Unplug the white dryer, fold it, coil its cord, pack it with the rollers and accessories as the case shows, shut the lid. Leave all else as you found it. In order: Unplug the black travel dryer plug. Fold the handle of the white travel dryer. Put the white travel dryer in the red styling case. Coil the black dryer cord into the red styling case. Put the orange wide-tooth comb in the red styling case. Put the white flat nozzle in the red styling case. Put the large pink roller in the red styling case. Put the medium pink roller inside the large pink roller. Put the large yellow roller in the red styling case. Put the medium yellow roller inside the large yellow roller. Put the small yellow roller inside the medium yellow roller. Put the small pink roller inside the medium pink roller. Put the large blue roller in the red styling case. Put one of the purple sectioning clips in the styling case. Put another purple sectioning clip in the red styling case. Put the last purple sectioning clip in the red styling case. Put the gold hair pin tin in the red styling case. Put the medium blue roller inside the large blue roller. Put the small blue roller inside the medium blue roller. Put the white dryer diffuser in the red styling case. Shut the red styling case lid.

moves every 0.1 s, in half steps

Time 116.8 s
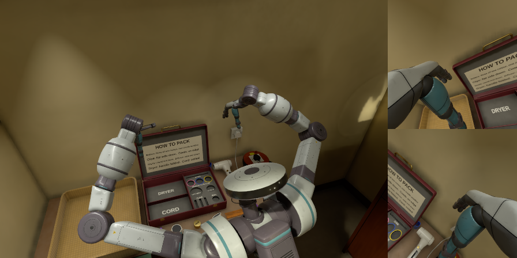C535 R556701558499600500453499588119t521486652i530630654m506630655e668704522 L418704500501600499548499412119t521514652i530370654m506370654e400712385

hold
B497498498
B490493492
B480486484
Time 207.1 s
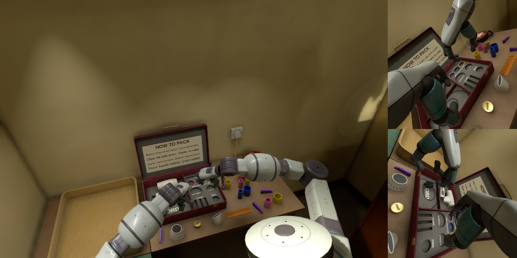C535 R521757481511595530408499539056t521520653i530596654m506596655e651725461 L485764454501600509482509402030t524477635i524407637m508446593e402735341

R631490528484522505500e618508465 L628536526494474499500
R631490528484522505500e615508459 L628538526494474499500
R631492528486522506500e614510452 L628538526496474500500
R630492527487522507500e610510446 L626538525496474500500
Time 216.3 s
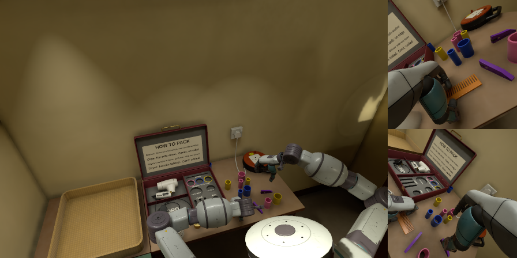C535 R600757494500600500434500575049t521511653i522605654m508555593e714731421 L559814468500600500527500404019t525470633i526416635m508446590e454758413

hold
L500502500t500496499i500505498m500500498
Li501506498
hold
Lt500495498i501507498m500500498
hold
Lt500494498i501508497m500500498
hold
Rt500503500i500499500 Lt500492497i501509496m500500498
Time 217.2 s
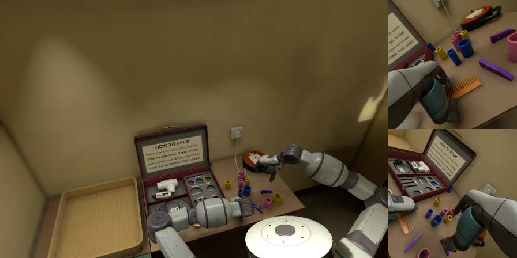C535 R600757494500600500434500575048t521511653i522605654m508555593e714731421 L559814468500600500527500404019t524470634i526416636m508445585e454758413

R493496496502502501500t500506500i500495500 L500490500
R484492492506504505500t500509500i500492500 L498468499t501491497i502511496m500500498
R470486485511506510500t500511500i500490500 L497440501498500499500
R456486476516510513500t500511500i500489500 L494418504496500498500e492454507
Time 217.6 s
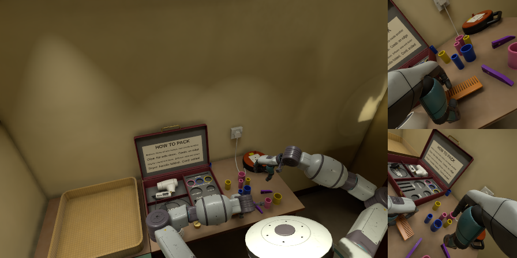C535 R595755492495600506437492577034t521521653i522596654m508555593e714731421 L559805468501600499527499404019t525470634i526416635m508445583e453756414

R443488471520512514500t500510500i501489500 L487406507492500498500t501489496i502512496m501499498e492444507
R437490470522514518500t500509500i501489500 L479400512487500496500e488446501
R432490470524514519500t500504500i501494500 L469402518480500495500e482450496
R433494469525514517500t501509498i501489498m500500498 L458408521472500493500t501487495i502513494m500500498e483452494
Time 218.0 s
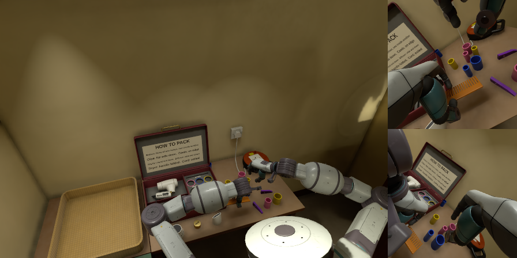C535 R582752487486597522446474580020t521530653i523586655m508554593e712733424 L554787471503600491527490404019t525470634i526416636m509444581e451744414

R430494470526512515500t500499500i500500501m501500500 L448416528467500490500e484460492
R429496471528512516500t500501500i500498500m500500501 L440424535462500487500e487466491
R428498473528514516500t500505499i500496499m500500501 L435438537459500488500t501486494i502514493m500500499e490456493
R428498473526514515500t502524494i504477493m500500497 L432450538457500487500e496446498
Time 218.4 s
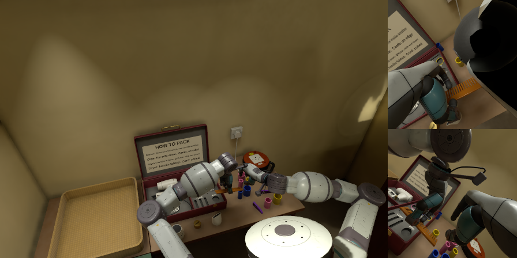C535 R565750482478587545460450577012t522535652i523580654m509554593e704737432 L541769477511591460524459412019t525470634i526416636m509445580e448736413

R428502475527514513500t500501501i500500501m499500500 L433464536457500487500e500446500
R427504477530514513500t500506499i500495499m500500499 L433472536457500487500e507442504
R425504480530514513500t499488503i498513504m500500502 L433480536459500488500e514440507
R424506482529514510500 L434490534459500488500e521448511
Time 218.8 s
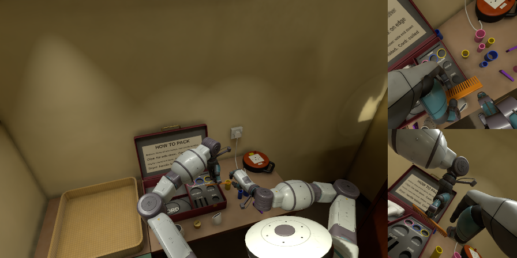C535 R549750478475573564473432568006t522539652i524577654m509554592e685745446 L527762484519572433519431430019t525470634i526416636m509445579e449723413

R425510489529514510500i499508502 L440502530463500488500e526464515
R427516495527514509500e389540543 L452514525470500492500e523478516
R439520505521512506500e411532529 L470516516482500496500e516490513
R459520515516508504500 L487508507e507494504
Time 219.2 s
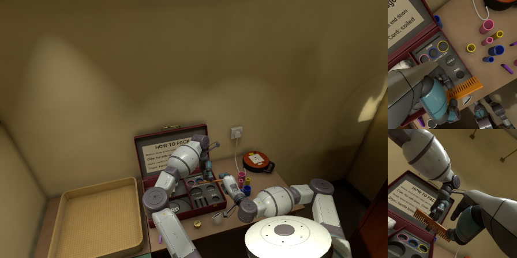C535 R535752479477559577483420557014t522534653i523582655m509554593e663753456 L518764488523557421515418445019t525470634i526416636m509445579e454718416

R478516513
R492508507
hold
hold
hold
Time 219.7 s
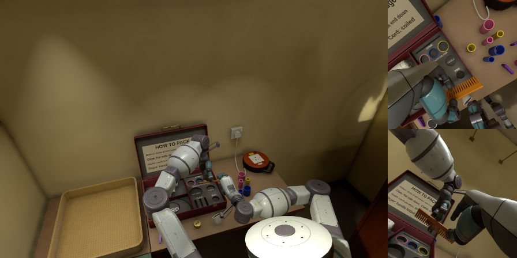C535 R533754480478558579484418555014t522534653i523582655m509554593e659755457 L518764488522557421515418445019t525470634i526416636m509445579e454718416

R500500500502500501500
R499502502501502503500
R495510506496512507500
R489518513493520510500
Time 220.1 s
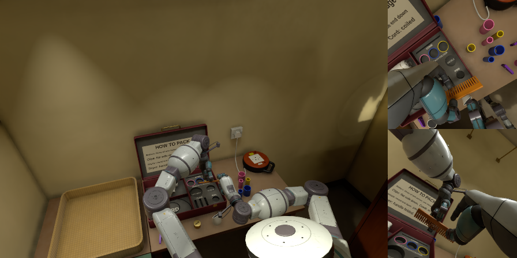C535 R533755481479557579488418556014t522534653i523582655m509554593e657757457 L519764488522557421515418445019t525470634i526416636m509445579e454718416

R488524519494516508500e463520506
R490524524
R494516521
R496512516500502500500
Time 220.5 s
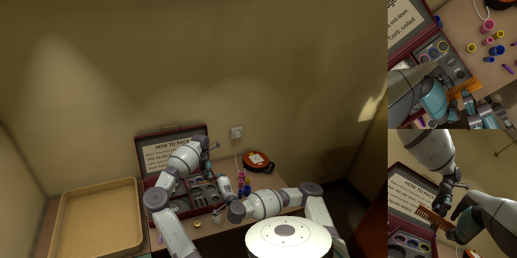C535 R531760486483559579495419559014t522534653i523582655m509554593e652761458 L519764488522557421515418445019t525470634i526416636m509445579e454718416

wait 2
R500500500
hold
Rt500502500i500497500
Rt500505500i501494500
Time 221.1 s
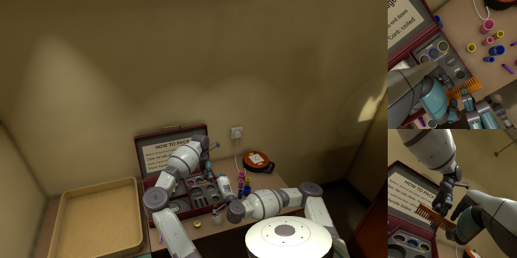C535 R531760486483559579496420559013t522534653i523582655m509554593e652761458 L518764488522557421515418445019t525470634i526416636m509445579e454718416

hold
Rt500504500i501494500
Rt499503500i500494500
Rt500503500i500494500
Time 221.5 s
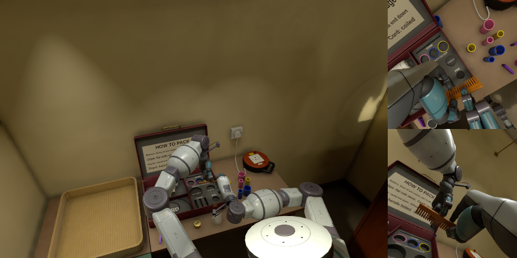C535 R531760486483559579496420559005t522539653i524575655m509554593e652761458 L518764488522557421515418445019t525470634i526416636m509445579e454718416

Rt500504500i501494500
Rt500504500i501494500
Rt500504500i501494500
Rt500504500
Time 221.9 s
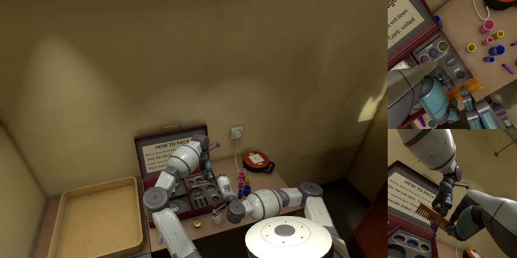C535 R531760486483559579496420559000t522543653i525569656m509554593e652761458 L518764488522557421515418445019t525470634i526416636m509445579e454718416

Rt500504499i501494498
Rt501512496i502485494m500500497
Rt502520492i504478490m500499496
Rt502522492i504477490
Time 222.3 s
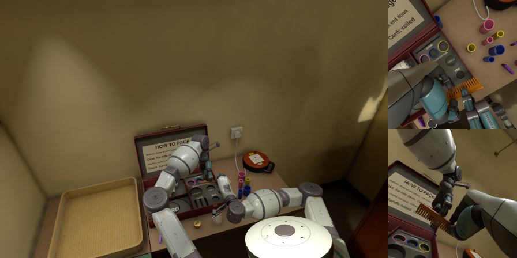C535 R531760486483559579496420559000t522545653i526566655m509554591e652761458 L518764488522557421515418445019t525470634i526416636m509445579e454718416

Rt502522492i503476490m500500496 L500500500
Rm500500496
Rm500500496
Ri501475489m500500496
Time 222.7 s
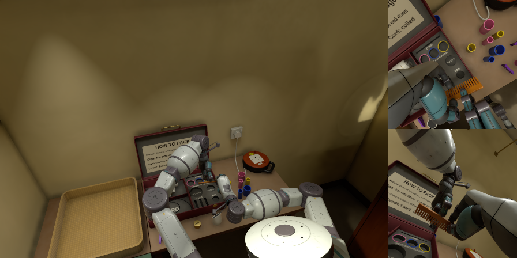C535 R531760486484559579496420559000t523546652i528567656m509554586e652761458 L518764488522557421515418445019t524470634i526416636m509445579e454718416

hold
Rm500500496 Lt501490496i501510496
Lt500497499i500503499
Rt502521492m500500497 Lt500501500i500499500
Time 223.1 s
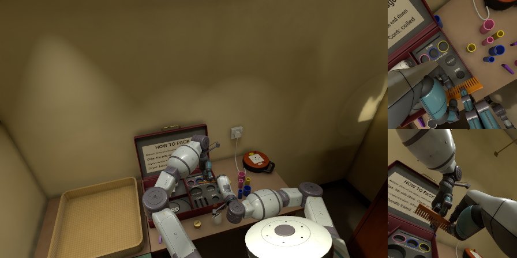C535 R531760486483559579496420559000t522546653i527566655m509554582e652761458 L518764488522557421515418445019t524470634i526416636m509445579e454718416

hold
Rt503521492i502477490m500501498 Lt500502500i500498500
Lt500504500i499495500m500501506
Lt500507501i499492500m500500507
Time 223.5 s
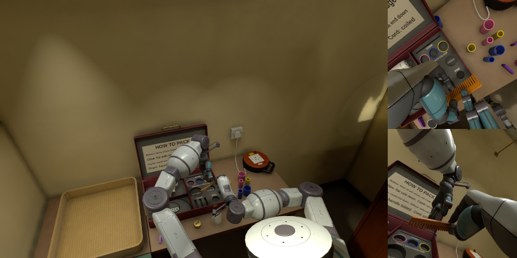C535 R531760486483559579496420559000t519546652i525565655m509555579e652761458 L518764488522557421515418445022t524472634i526414636m509445580e454718416

Rt508522492m500501499 Lt498509506i498490505m500500507
Lt497510512i497490510m499500507
Lt497506511i497492511m499501506
Lt498502505m500501505
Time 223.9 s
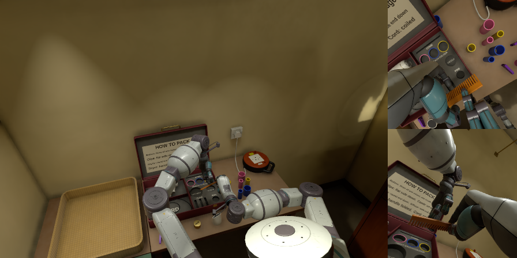C535 R531760486483559579495420559000t519546652i525565655m509556578e652761458 L518764488522557421515418445039t521483645i523401645m508446590e454718416

Lt500501502m500500503
L498496504
L493482523e521468508
L484468541t500501500e538458519
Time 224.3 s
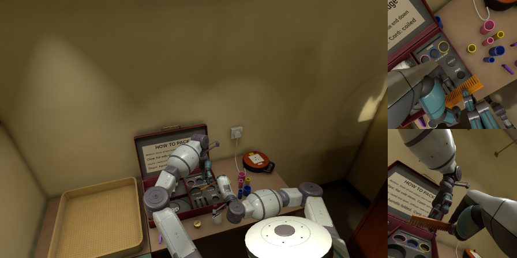C535 R531760486483559579495420559000t519546652i525565655m509556578e652761458 L518763490522557421515418445040t522484647i522400648m508446593e456716417

L474456543507504504500e529462510
L461458525517508506500e496468491
L446466482532514507500e433466446
R498498499t509522492i504479491 L435478443543520508500
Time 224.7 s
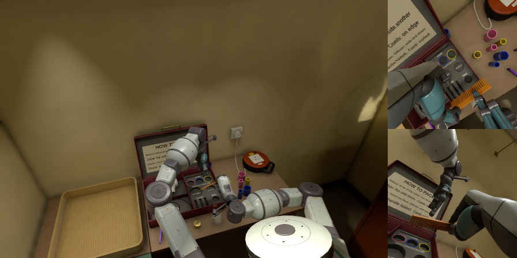C535 R531760487483559579496420559000t519546652i525565655m509556578e652761458 L512756496517564425515423438041t522484647i522400648m508446593e454708414

R492506512498498499500 L427486419549522509500e364498383
R484514532495498497500 L426488416552524508500e367512368
R479524555490498497500e497494501 L427492419551524505500e378518359
R472530569487496496500e495494502 L429496419548524502500e389524351
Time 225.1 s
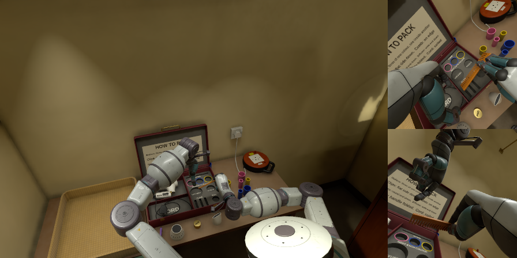C535 R528763493483562576494422562000t520546652i525565655m509556578e652761458 L493754479501590457504457410041t521484647i522400648m508446593e426709387

R469532576485494495500e492494503 L430498420547522499500e402534343
R467536580485494495500e489498504 L432504421547522496500e415546339
R467536584485494495500e485498504 L438510431540520496500
R465540588483494494500e478496504 L451520446531514496500
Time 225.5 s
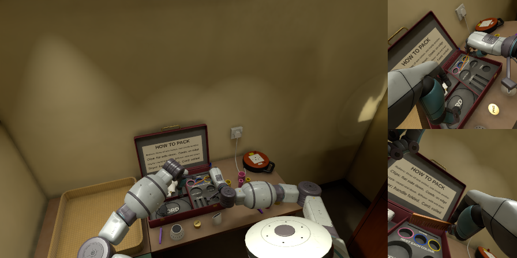C535 R522771510484571568488430570000t520546653i525565655m509556578e649760458 L478754465498599490488490401041t521484647i522400648m508446593e407717354

R464544589483494494500e472496506 L467522468520510496500
R464544589486494493500t510522492e467496508 L485516486
R468546587486494493500e465498507
R468548582485494495500e462498505 L501500503
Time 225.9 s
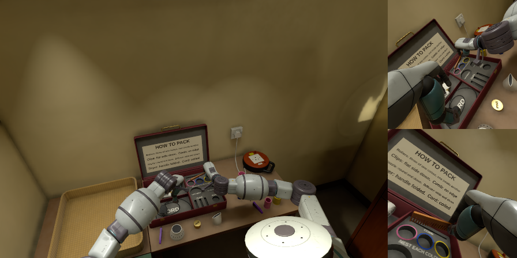C535 R515781528486580558481440578000t521545653i525565655m509556578e642759460 L474757461499600499483499401041t521484647i522400648m508446593e403722343

R471548571488496496500e464502504
R478544549492496498500e472506502
R487534530495496497500
R496514513
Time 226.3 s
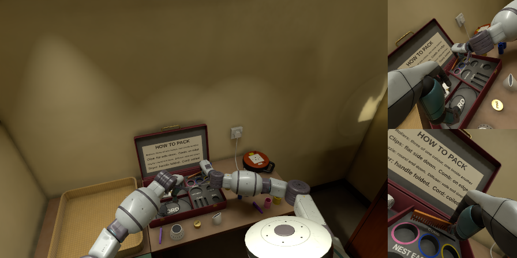C535 R510790539486584552478446581000t521545653i525565655m509556578e636760461 L474757461499600499483499401041t521484647i522400648m508446593e403721343

hold
R500500500
hold
Lt500501500i500499501
Lt501506503i501492504m500499510
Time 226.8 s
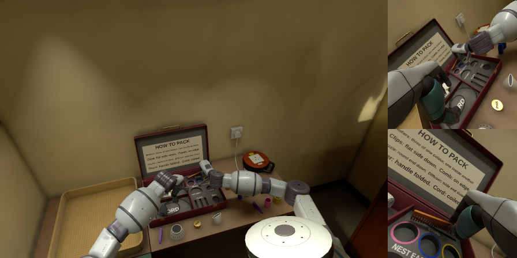C535 R510791540486585552477447581000t521545653i525565655m509556578e636760461 L474757461499600499483499401041t522484647i522400648m508446593e403721343

Lt501516506i504482507m498485539
Lt495523505i505477505m497459556
Lt499522503i507480502m498435549
Lt501514500m499442524
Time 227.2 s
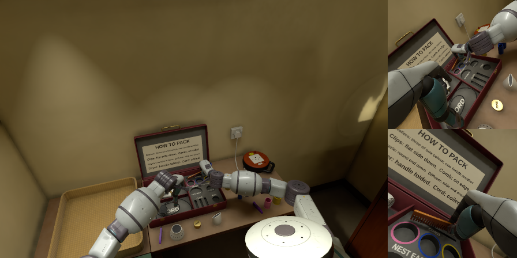C535 R510791540486585552477447581000t521545653i525565655m509556578e636760461 L474757461499600499483499401094t519507653i527375654m505410649e403721343

Lt503507499i503495499m500461505
Lm500482500
Rt510523491i504480491
hold
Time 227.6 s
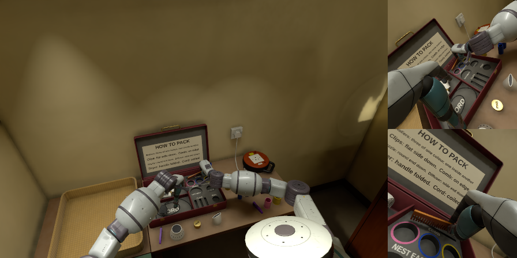C535 R510791540486585552477447581000t521545653i525565655m509556578e636760461 L474757461499600499483499401119t522514652i530374655m506371655e403721343

hold
hold
hold
hold
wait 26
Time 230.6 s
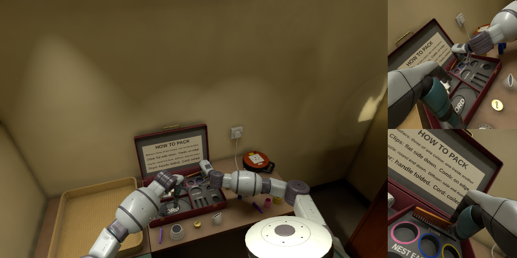C535 R510791540486585552477447581000t522545653i525565655m509556578e636760461 L474757461499600499483499401119t522514652i530374655m506370655e403721343

Ri503480492
hold
hold
R500500500500502500500
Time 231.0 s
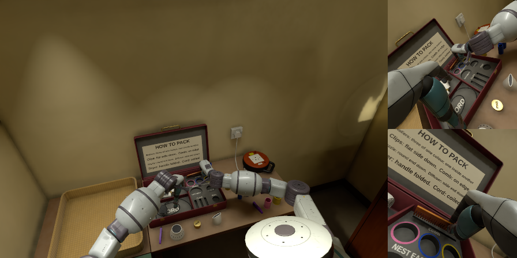C535 R510791540486585552477447581000t522545653i525565655m509556578e636760461 L474757461499600499483499401119t522514652i530374655m506370655e403721343

R499502502494506499500
R498504504487510498500
R496504504486512497500
R496504504486512497500
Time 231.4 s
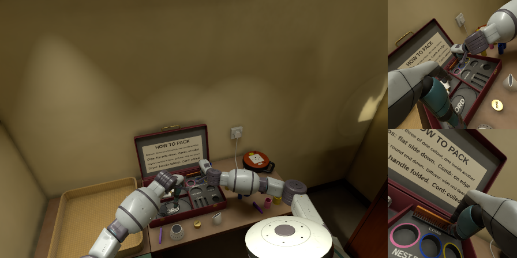C535 R510793541491589545483454587000t522545653i525565655m509556578e632760461 L474757461499600499483499401119t522514652i530374655m506370655e403721343

R499504506487514496500
R497504505488512496500
R498502504492508498500
hold
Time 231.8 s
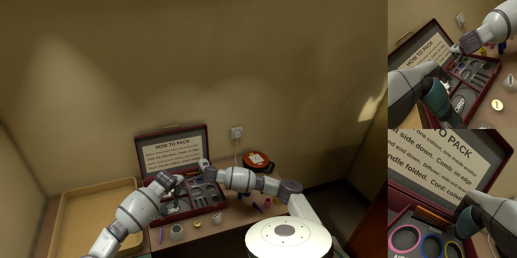C535 R510794541495592539489461591000t522545653i525565655m509556578e626759462 L474757461499600499483499401119t522514652i530374655m506370655e403721343

hold
hold
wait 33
R500500500500498500500
R500502500500494500500
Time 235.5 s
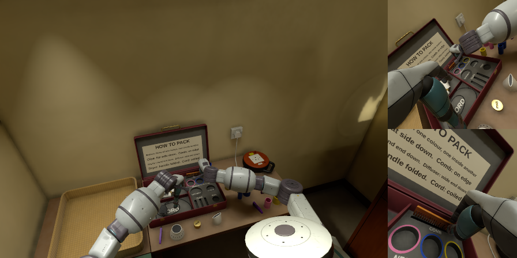C535 R510793541495592539488461591000t522545653i525565655m509556578e626759462 L474757461499600499483499401119t522514652i530374655m506370655e403721343

R501504503500490500500
R500508504500492500500e511496501
R500510504
R499510502
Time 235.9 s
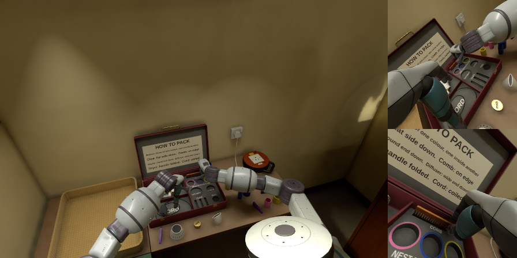C535 R510795542494592539484461591000t522545653i525565655m509556578e628758462 L474757461499600499483499401119t522514652i530374655m506370655e403721343

R499512502
R499510502
hold
hold
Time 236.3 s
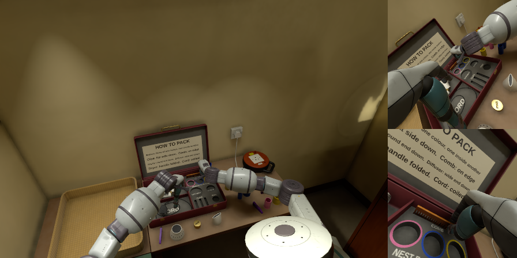C535 R509797542493592539484461591000t522546653i525565655m509556578e628759462 L474757461499600499483499401119t522514652i530374655m506370655e403721343

hold
hold
hold
hold
hold
hold
hold
hold
hold
hold
hold
hold
hold
hold
Rt507524491
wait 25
Rt507521492i503482493 Lt499495502i500499500
Rt503510497i501492497 Lt499490502i500502500m500504500
Rt500499500i499500500 Lt500487502i500506500m500507500
Ri500501500 Lt500487501i500509500m500510500
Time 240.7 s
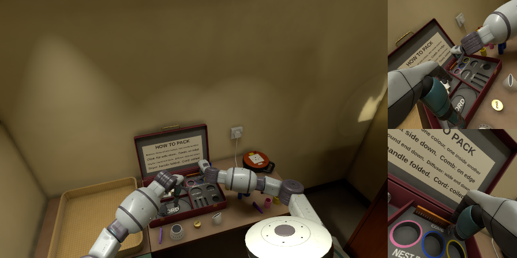C535 R509797542493592539484461591000t522545653i525566655m509556578e628759462 L474757461499600499483499401109t521505654i529377655m506373655e403721343

Lt500490500i500510500m500511500
Rt501500500i501501500 Lt500491500i500510500m500511500
Rt501499500i500501500 Lt500492500i500510500m500511500
Rt501494500i499506499m500499502 Lt500497500i500509500m500511500
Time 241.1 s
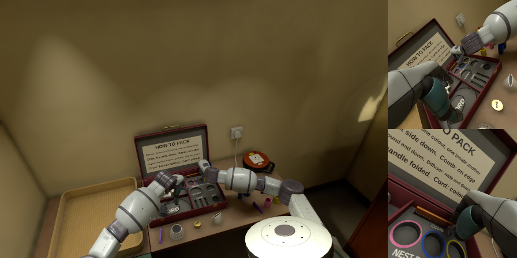C535 R509797542493592539484461591000t522543653i525568656m509556578e628759462 L474757461499600499483499401081t522492654i529391655m506389655e403721343

Rt500493500i498510499m500499507 Lt500498500i500503500m500505500
Rt500495500i499508499m500498509 Li500502500m500504500
Rt499499500m500497507 Lm500502500
Rt500502500i499504501m500500506 Lt500499500
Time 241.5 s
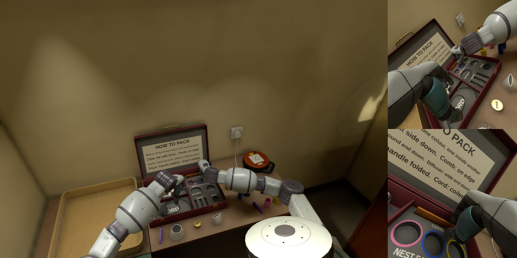C535 R509797542493592539484461591005t522538653i525574654m509553587e628759462 L474757461499600499483499401076t522491654i529394655m506394655e403721343

Rt500503500m500501506 Lt500502500
Ri499504502 Lt500495500i500505500m500503500
Ri499504502 Lt500501500i500501500m500501500
Ri499505501
Ri499505501 Lt500501500m500499500
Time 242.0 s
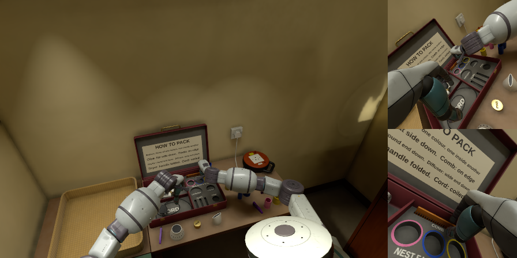C535 R509797542493592539484461591004t522540653i524575655m509554593e628759462 L474757461499600499483499401073t522489654i529397655m506396655e403721343

R503482495 L517508502500508500500
R505456485 L543520504500522500500
R513428470498498499500e521464506 L574532504500536500500
R523410458496496498500i500498499e532452507 L597542506501548498500
